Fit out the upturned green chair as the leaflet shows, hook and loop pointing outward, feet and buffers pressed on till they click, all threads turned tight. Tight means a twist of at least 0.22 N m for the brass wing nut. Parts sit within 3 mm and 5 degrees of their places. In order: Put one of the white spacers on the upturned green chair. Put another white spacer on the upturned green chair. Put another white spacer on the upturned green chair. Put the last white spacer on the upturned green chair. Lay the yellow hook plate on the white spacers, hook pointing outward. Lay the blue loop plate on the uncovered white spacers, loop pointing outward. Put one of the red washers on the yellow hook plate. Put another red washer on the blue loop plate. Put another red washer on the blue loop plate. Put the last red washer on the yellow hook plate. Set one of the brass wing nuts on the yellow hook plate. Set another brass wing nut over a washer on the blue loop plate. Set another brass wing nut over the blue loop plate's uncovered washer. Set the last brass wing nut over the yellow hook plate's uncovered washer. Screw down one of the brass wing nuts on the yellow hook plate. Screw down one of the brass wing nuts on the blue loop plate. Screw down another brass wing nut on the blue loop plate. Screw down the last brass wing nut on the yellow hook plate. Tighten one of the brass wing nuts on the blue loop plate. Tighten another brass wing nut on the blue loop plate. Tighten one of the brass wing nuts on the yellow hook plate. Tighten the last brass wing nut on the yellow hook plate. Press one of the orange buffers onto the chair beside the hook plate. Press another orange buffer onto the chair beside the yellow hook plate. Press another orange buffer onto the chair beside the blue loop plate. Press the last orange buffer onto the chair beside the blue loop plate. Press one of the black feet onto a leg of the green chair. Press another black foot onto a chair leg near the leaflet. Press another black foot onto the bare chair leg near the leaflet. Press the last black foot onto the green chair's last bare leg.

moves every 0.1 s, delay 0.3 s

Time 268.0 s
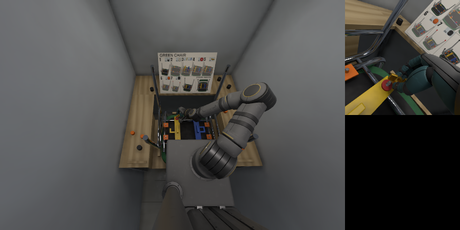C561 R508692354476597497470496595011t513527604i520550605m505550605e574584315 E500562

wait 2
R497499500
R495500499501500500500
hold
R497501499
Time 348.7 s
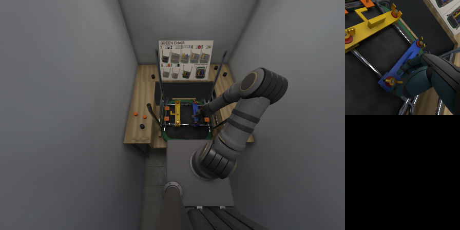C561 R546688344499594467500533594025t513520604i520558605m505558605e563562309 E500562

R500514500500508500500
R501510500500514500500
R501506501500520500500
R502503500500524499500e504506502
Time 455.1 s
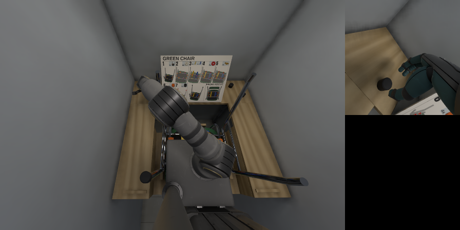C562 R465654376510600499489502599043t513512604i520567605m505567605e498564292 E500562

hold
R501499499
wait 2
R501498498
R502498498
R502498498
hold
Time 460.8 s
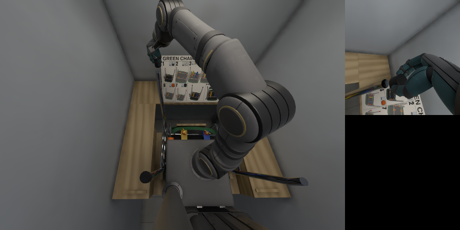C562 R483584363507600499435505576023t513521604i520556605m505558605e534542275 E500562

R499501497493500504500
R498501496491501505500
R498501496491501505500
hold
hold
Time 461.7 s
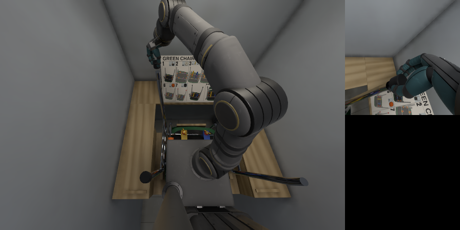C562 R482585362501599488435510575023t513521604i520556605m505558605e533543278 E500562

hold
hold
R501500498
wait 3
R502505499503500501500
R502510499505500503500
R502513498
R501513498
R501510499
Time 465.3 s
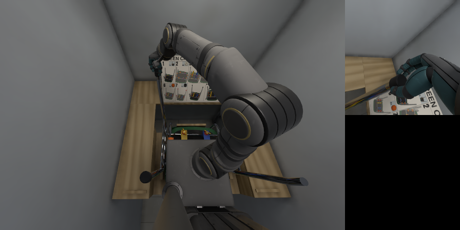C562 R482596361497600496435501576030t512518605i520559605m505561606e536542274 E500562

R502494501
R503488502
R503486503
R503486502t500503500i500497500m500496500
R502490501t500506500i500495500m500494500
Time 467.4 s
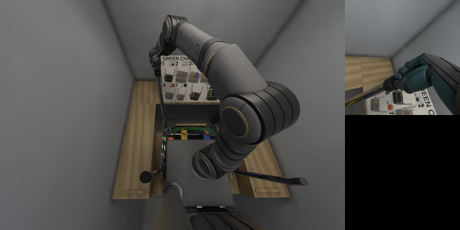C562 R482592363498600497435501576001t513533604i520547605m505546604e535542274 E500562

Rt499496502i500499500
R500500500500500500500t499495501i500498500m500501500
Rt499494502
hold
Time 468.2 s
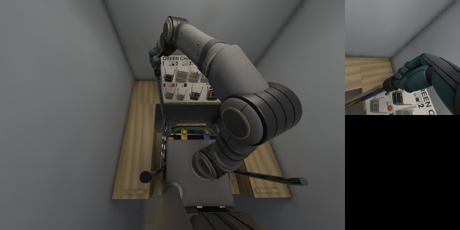C562 R482592363497600498435500576001t513533604i520547605m505547605e535542274 E500562

R502498498t499494501i500502500m500501500
R502491499t499488501i500507500m500507500
R502480500t500482500i500512500m500512500
R508470502501503500500t501483499i500516500m500517500
R518464505501507499500t501489499i500515500m500515500
R525465507500511499500t500495500
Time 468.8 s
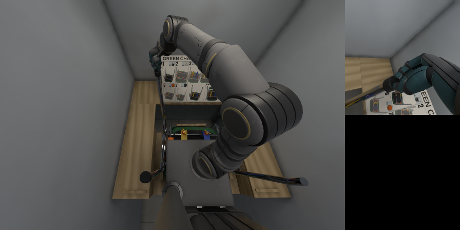C562 R483591363497600498435500576013t512524605i520550605m505550605e536542274 E500562

R527469507500512500500t500499500
R521478505499510500500
R514487502
hold
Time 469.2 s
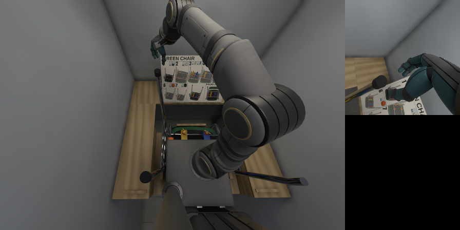C562 R487580365498600498441500581043t513511604i520566605m505567605e536542273 E500562

hold
hold
hold
hold
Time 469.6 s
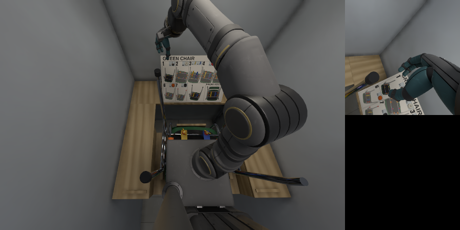C562 R492576366498600498446501584043t513511604i520567605m505567605e537542273 E500562

R504500503500502499500
R511499511500505497500
R523499524499511495500
R539499537499517493500
R557499548498523491500e498509539
R576499555498529491500e505514547
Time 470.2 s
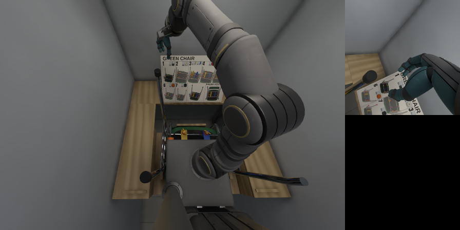C562 R493576368500600498449502586043t513511604i520567605m505567605e536542274 E500562

R596498558498535492500e515518553
R615498555499541495500e525523554
R630499546499544497500e534527550
R639500532500546500500e541529543
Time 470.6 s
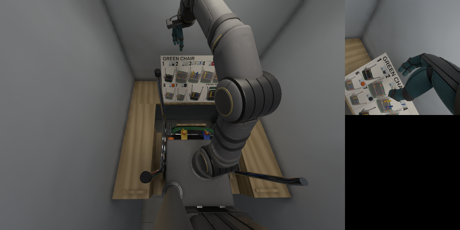C562 R511576383508600494472508596044t513511604i520567605m505567605e535544284 E500562

R638501517501544502500e544529534
R626502503502540503500e542526524
R603503495503533503500e535522516
R572503492502523502500e524515509
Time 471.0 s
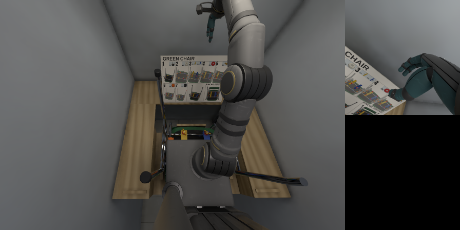C562 R550576397507599489519510598044t513511604i520567605m505568605e544552300 E500562

R540502493501513501500e513509505
Re506505503
R506500497
hold
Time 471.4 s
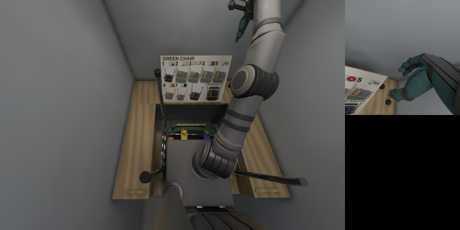C562 R583577392499599490551509586044t513511604i520567605m505568605e557559302 E500562

hold
R500500499
hold
R503505499502497500500
R507512498503494501500
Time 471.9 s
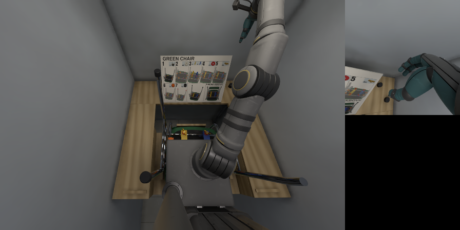C562 R585577392499599490553509584044t513511604i520567605m505568605e559560303 E500562

R517527498504491503500
R526542498504489504500
R535554497504488505500
R539559496504487505500
R543561495504487505500
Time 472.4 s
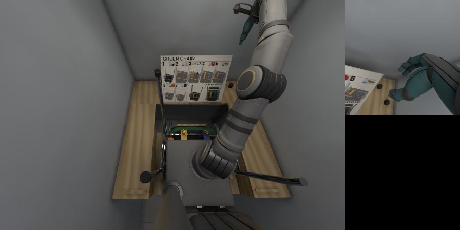C562 R587580392499600492549508587044t513511604i520567605m505568605e561558299 E500562

R544562495504486505500
R543564497504486506500
R540565500505487506500
R534567506505488506500
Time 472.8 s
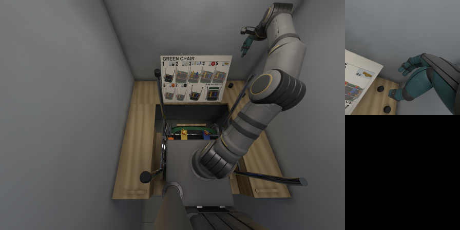C562 R598597392494600495536506593044t513511604i520567605m505568605e569558294 E500562

R528569510505490505500
R522571514505491505500
R516572516505493504500
R512570517505494504500
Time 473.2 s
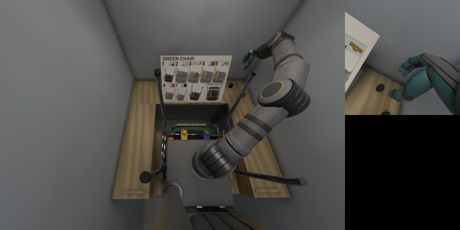C562 R611618392489599498521504598044t513511604i520567605m505568605e581567295 E500562

R508566515504495503500
R506556511503496503500
R504544507502497502500
R502528503501498501500
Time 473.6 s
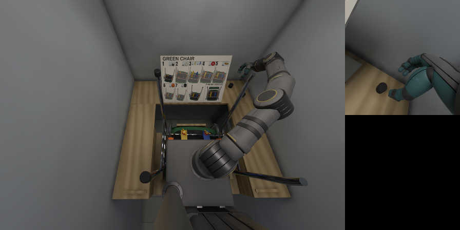C562 R617640397483599502512500599044t513511604i520567605m505568605e588584301 E500562

hold
hold
hold
hold
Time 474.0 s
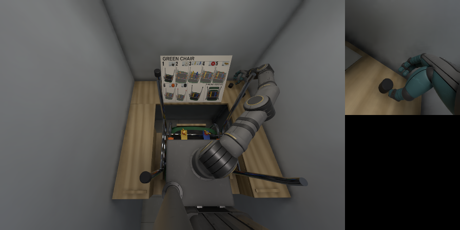C562 R618656400480598504508498600044t513511604i520567605m505568605e588598306 E500562

hold
hold
R499499498
R498499498
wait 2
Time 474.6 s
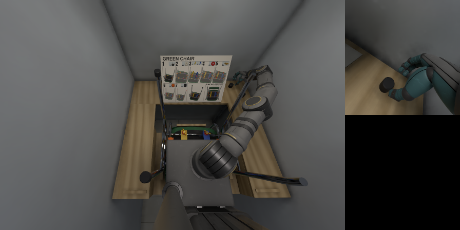C562 R618657401481598504508498600044t513511604i520567605m505568605e588599306 E500562

hold
R500499499
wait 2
R498508501
R496516502
R495522503
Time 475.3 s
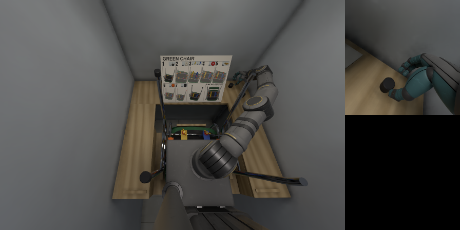C562 R618657401481598504508498600044t513511604i520567605m505568605e588599306 E500562

R495523501
R496519500
R497515499t500504500i500497500m500498500
R498510499t500506500i500495500m500495500
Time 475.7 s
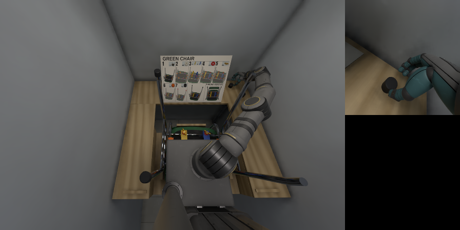C562 R617661401480598504508498600044t513511604i520567605m505568605e587601307 E500562

R499506499i500495500
Rt500505500i500495500m500496500
Rt500504500i500495500m500496500
Rt500504500i500495500m500496500
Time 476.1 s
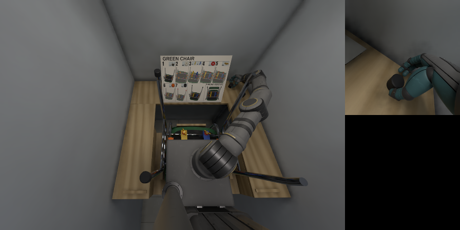C562 R616666402480598504508498600039t513514604i520565605m505566605e587604307 E500562

Rt500504500i500495500m500496500
Rt500499500i500499500m500496500
Rm500496500
Ri500501500m500496500
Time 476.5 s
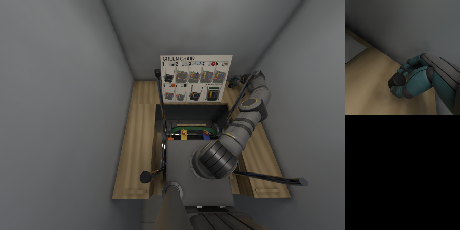C562 R616667402481598504508498600029t513519604i520559605m505560605e587604307 E500562

Rt500505499i499497499m500500499
Rt501511498i499495499m500499499
hold
R500498499m500497499
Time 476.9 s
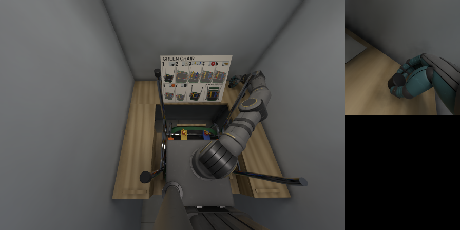C562 R616667402481598504508498600028t513517605i520558605m505557605e587604307 E500562

R500488498500501501500t500510498i499494499m500496499
R501475496500503501500i499493499m500495499
R502458489500507501500t500511498
R504446480499512501500t501511498e511442472
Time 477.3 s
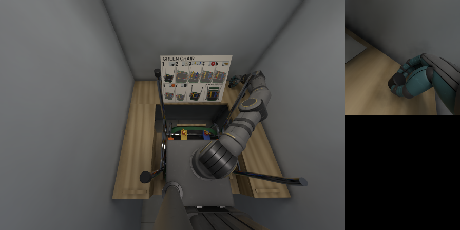C562 R616667402481598504508498600025t513520604i520558605m505558605e587604307 E500562

R504439471499518502500e506430465
R502437465498522502500t502512497i499493498m500495498
R498437464497524501500t502514497i499492498m500494498
R493439466496525499500t502516496i499491498m500493498
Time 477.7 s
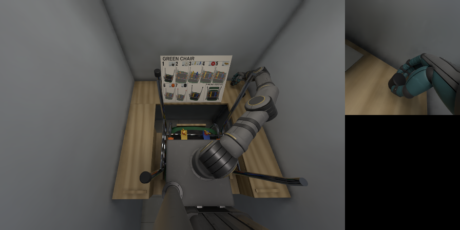C562 R616657400480598505514498599024t512520604i520557606m505557605e589594303 E500562

R487439470496526497500
R481438473496526495500
R477435473496524494500t501515496i499491497m500493497
R475433471497523495500
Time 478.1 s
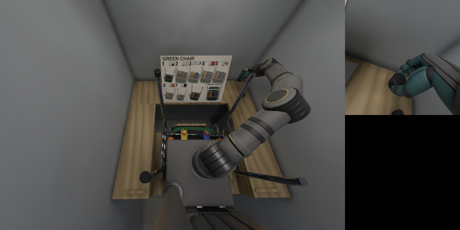C562 R616637390480598507538501593024t513521604i520557606m505557605e585570292 E500562

R476433466498521496500
R479434462499519498500
R482436457500518499500
R485439454501517501500
